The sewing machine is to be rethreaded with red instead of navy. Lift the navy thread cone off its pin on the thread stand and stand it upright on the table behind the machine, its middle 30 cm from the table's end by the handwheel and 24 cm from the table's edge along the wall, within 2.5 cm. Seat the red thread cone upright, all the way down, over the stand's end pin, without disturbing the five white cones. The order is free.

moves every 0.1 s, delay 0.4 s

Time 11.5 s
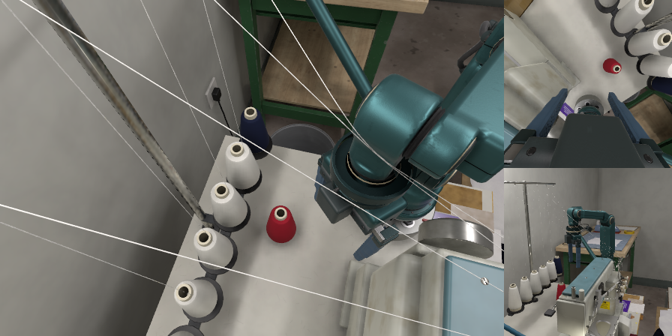C562 R516606285500600500453500588080

hold
R498501508500497500500
R495503520500493500500
R490504535500488500500
R484504548500484500500
R479503555500481500500
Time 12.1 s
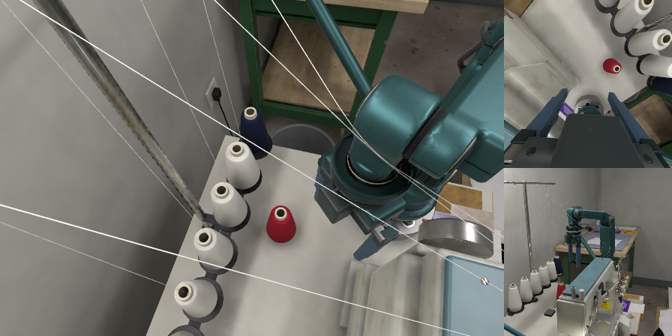C562 R516606285500600500453500588080

R476502558501479500500
R473501558501479500500
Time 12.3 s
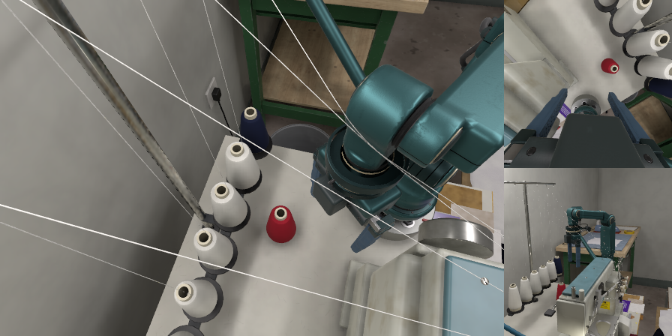C562 R515606289500600500449500586080

R471501557501479501500
R469502557501479501500
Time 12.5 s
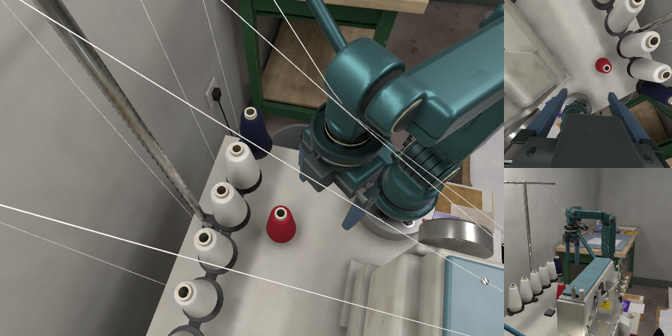C562 R511607297500600499441501581080

R467504556501479501500
R466508555501479501500
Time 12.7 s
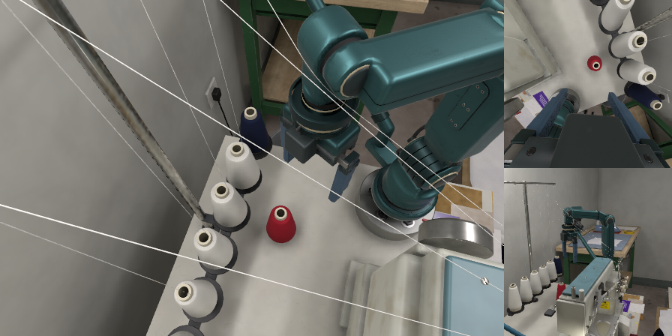C562 R507607307500600499431501573080

R466514553501479501500
R470521546502480501500
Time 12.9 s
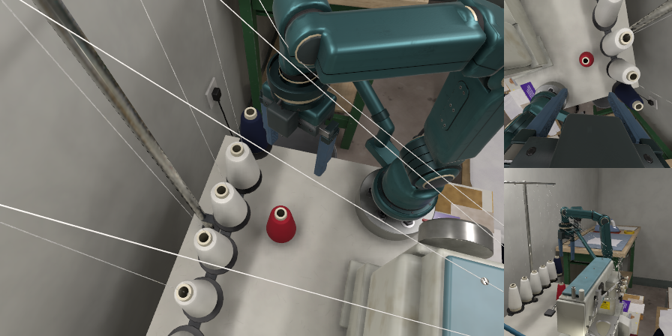C562 R502607317500600499423501564080

R476529536502482501500
R484536523501487500500
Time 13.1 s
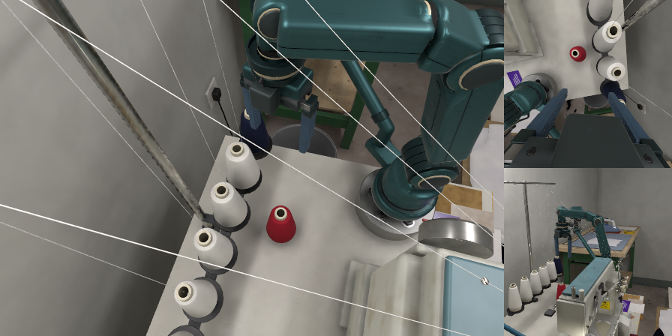C562 R496608326500600499416501554080

R492542512501493500500
R497540504
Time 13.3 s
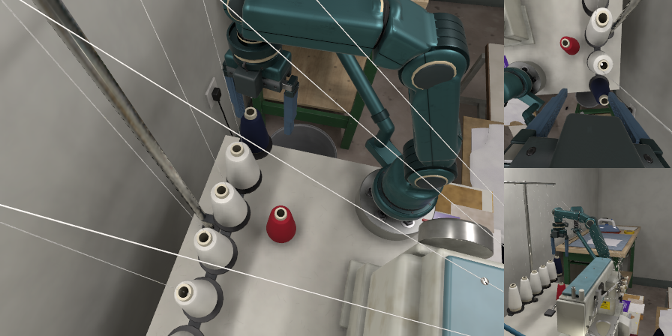C562 R490611335500600499410501543080

R499533501
R500522500
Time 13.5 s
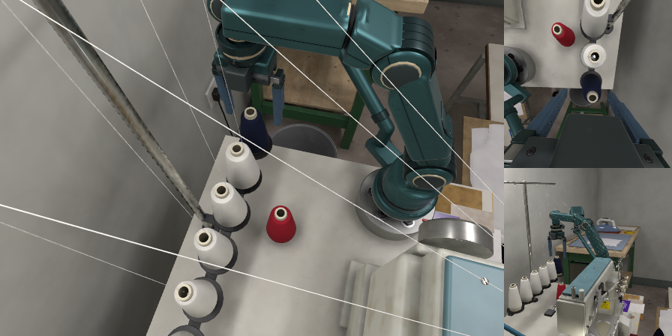C562 R486616340500600499406500533080

hold
hold
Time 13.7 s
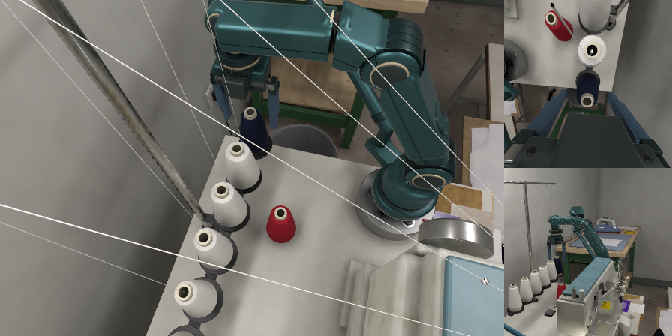C562 R484623342501600499404501529080

hold
hold
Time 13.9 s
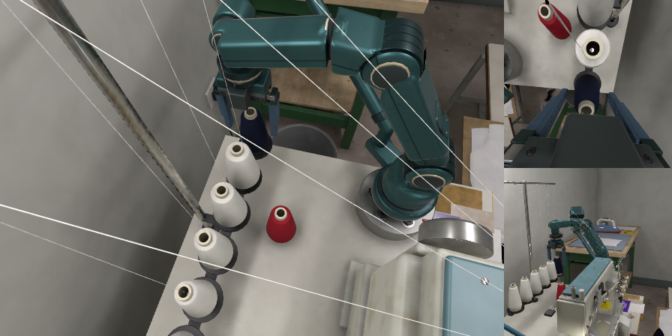C562 R484629342500600500404500529080

hold
hold
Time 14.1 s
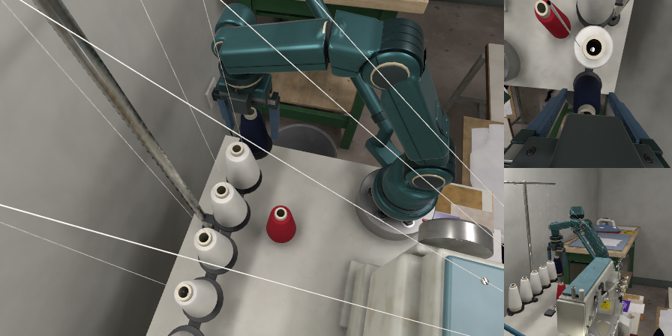C562 R484631342500600500404500529080

hold
R500500500500500500460
R500500500500500500460
R500500500500500500460
R500500500500500500490
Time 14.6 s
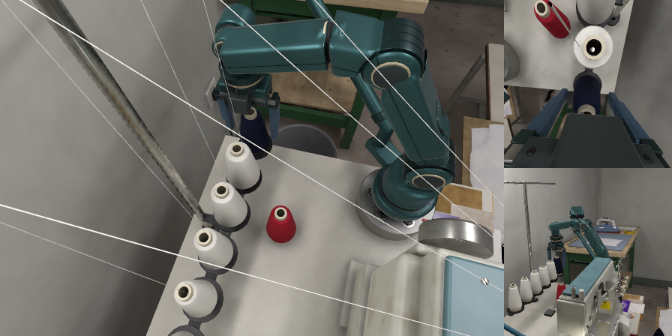C562 R484631342500600500404500529080

R500500500500500500490
R500494500500500500490
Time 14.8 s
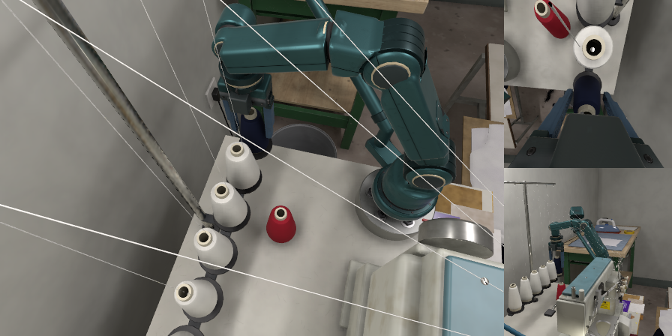C562 R484631342500600500404500529051

R500484500
R499470500
R500460500
R500454500
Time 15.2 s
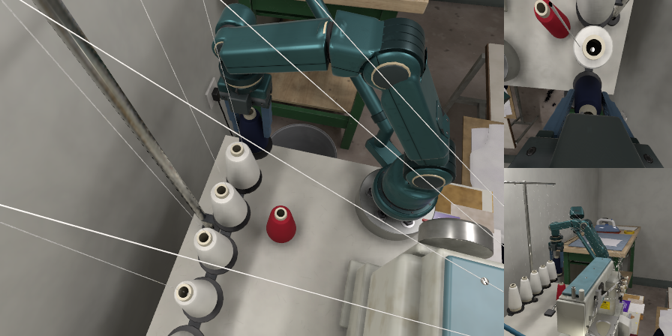C562 R484631342500600500404500529051

R500453500
R500459500
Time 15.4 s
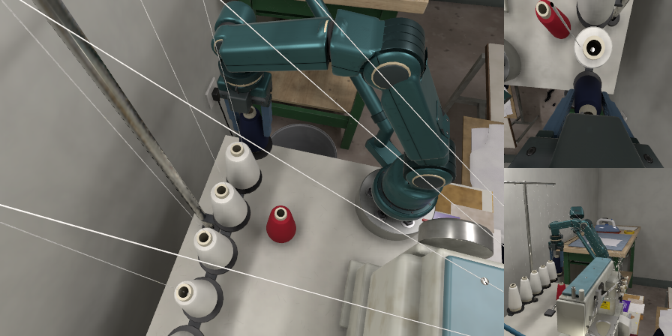C562 R484629342500600500404500529051

R500467500
R500479500
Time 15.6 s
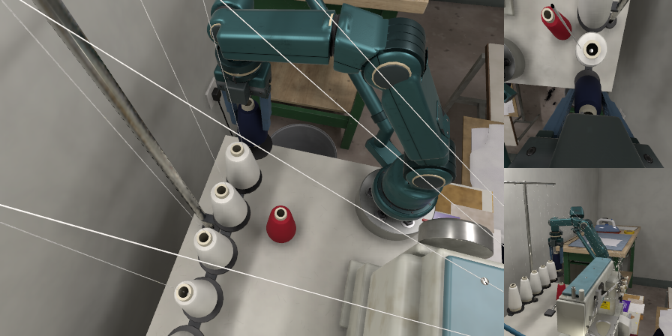C562 R484622342500600500404500529051

R500489500
hold
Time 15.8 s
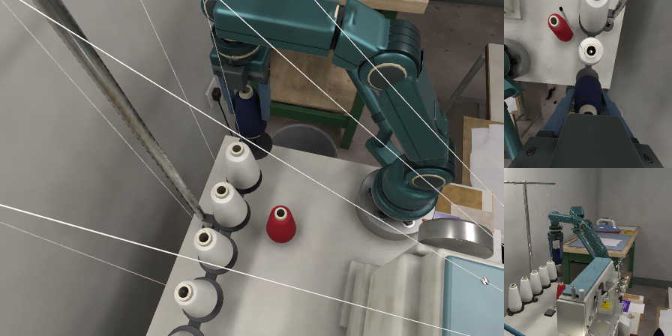C562 R484614342500600500404500529051

hold
hold
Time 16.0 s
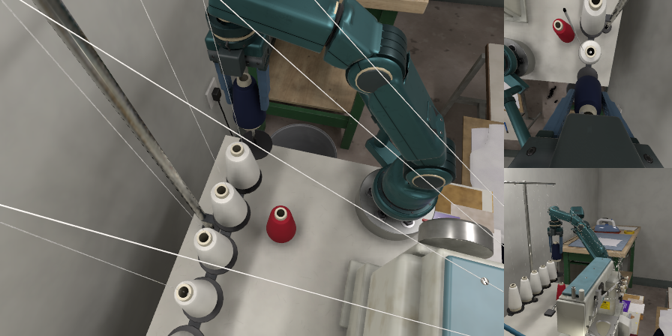C562 R484608342500600500404500529051

R501499498
R507498492500502500500
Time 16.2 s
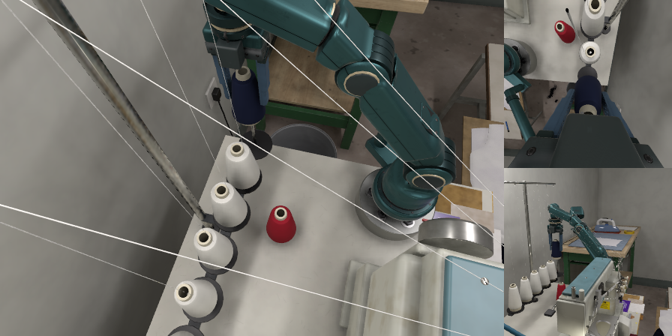C562 R484605342500600500404500529051

R515498484500503500500
R522500476500504500500
R527503469500505500500
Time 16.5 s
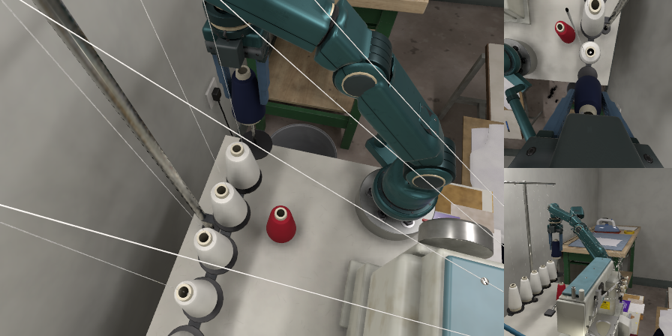C562 R484605342500600500404500529051

R530506463500507500500
R532512457499508500500
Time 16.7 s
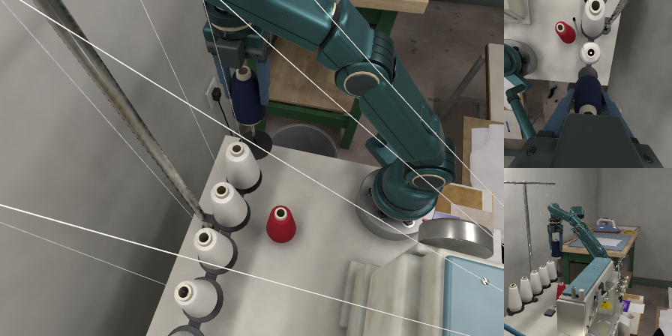C562 R485605341500600500405500530051

R533517452499508499500
R530523449499509499500
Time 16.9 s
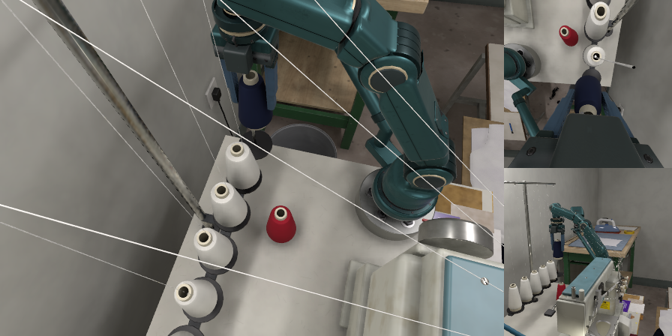C562 R488605338500600500405500532051

R526526447499509499500
R520530445499509499500
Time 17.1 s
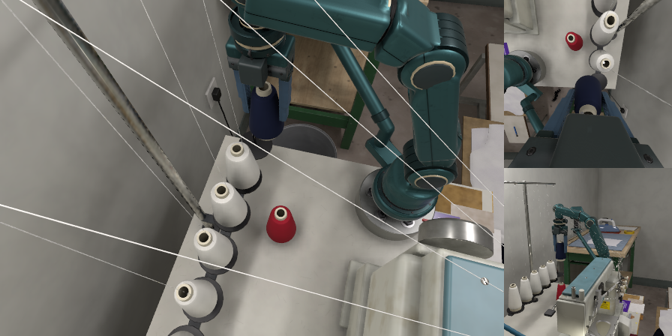C562 R493605332499600501407499536051

R515532445499509499500
R508534445499509499500
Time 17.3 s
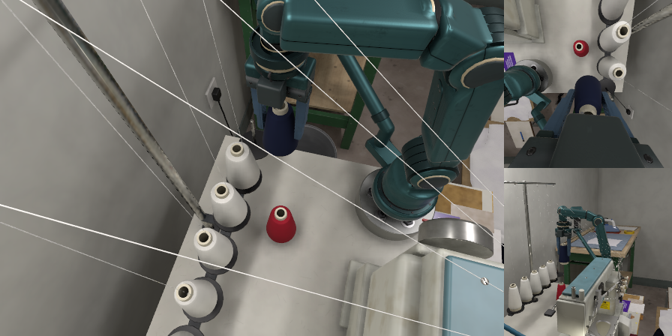C562 R499608324499600501408499540051

R502536446499509500500
R495537447499509500500
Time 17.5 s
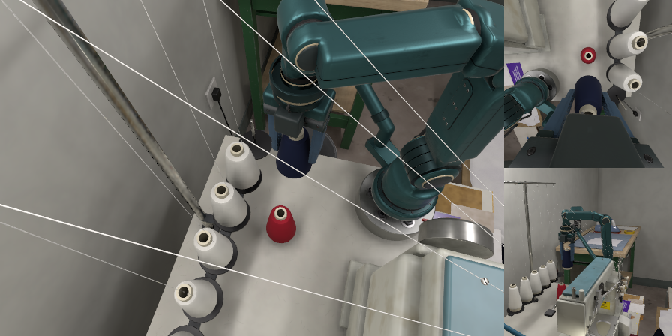C562 R504612315499600501411499545051

R489539448499510500500
R481540452499510500500
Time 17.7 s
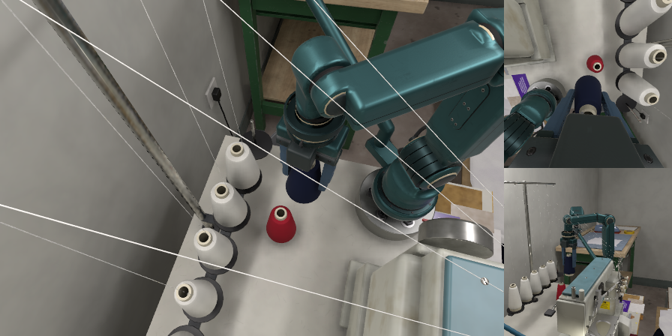C562 R507618306500600501413499550051

R477540457499509500500
R478536467499507500500
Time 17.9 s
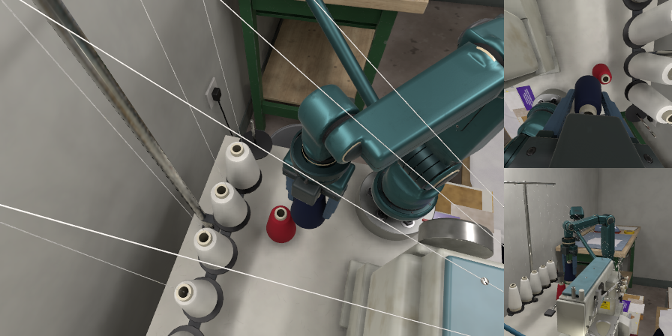C562 R508624297500600501416499554051

R482531478499506500500
R489520488
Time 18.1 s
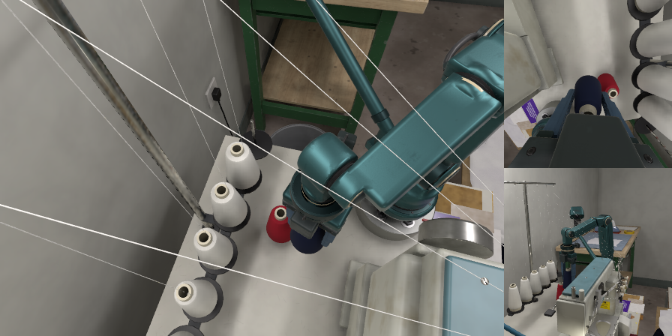C562 R507631288500600501419499559051

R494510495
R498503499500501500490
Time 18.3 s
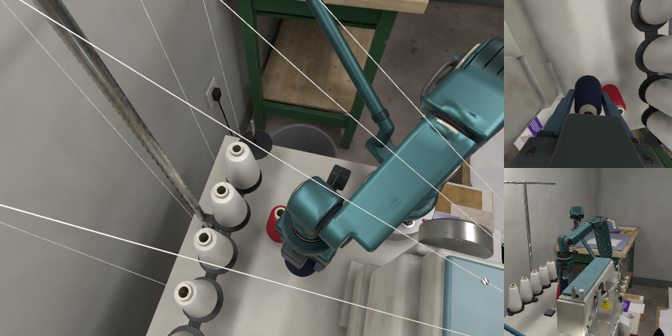C562 R504638280500600501422500563051

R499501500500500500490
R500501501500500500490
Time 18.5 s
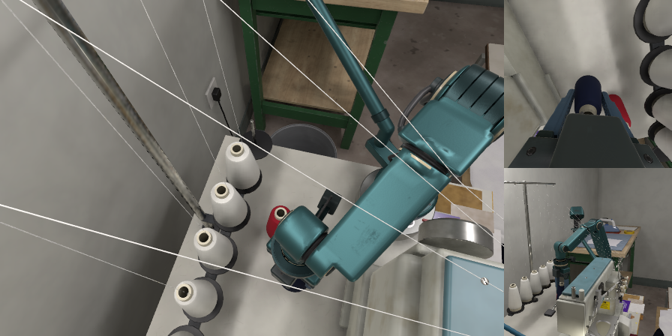C562 R501643275500600500425500566051

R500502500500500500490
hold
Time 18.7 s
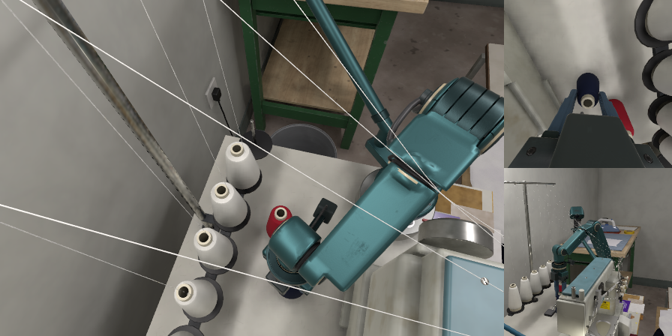C562 R499646274500600500426500567043

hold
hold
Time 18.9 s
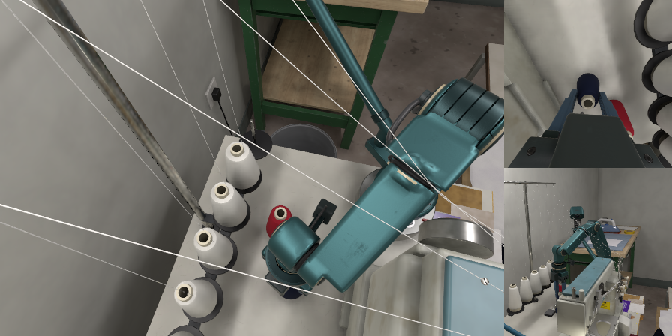C562 R499646274500600500426500567042

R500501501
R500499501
